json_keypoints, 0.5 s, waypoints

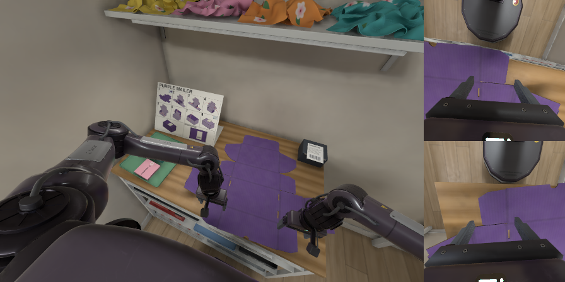R 396 -179 49, -1 6 -100, -13 99 6, 90. L 356 139 48, 1 -6 -100, -13 99 -6, 90. Base. Camera 127 34 725, 61 29 -74, 43 -90 0
{"right": {"points": [397.2, -186.3, 168.9, 402.8, -233.6, 45.9, 388.8, -125.2, 52.3]}, "left": {"points": [355.1, 145.9, 168.3, 348.8, 193.9, 45.4, 362.9, 84.6, 51.5]}, "base": [0.0, 0.0, 0.000]}

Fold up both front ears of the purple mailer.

{"right": {"points": [395.3, -182.6, 139.0, 401.2, -230.8, 16.4, 387.2, -122.4, 21.9]}, "left": {"points": [353.7, 137.1, 139.3, 346.9, 186.1, 16.8, 360.9, 76.7, 22.0]}, "base": [0.1, 0.0, 0.000]}
